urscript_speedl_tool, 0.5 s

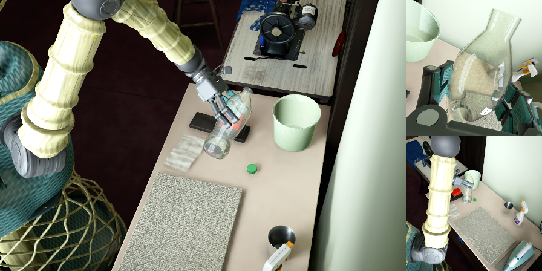R 58 1114 1025, 62 57 -54, -38 -39 -84, 78. Camera 1351, -3 76 65, 100 4 0

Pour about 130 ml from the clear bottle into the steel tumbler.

speedl(in_tool([-0.048, 0.164, 0.166, -0.58, -0.37, -0.09]), a=5)
rq_move(86)
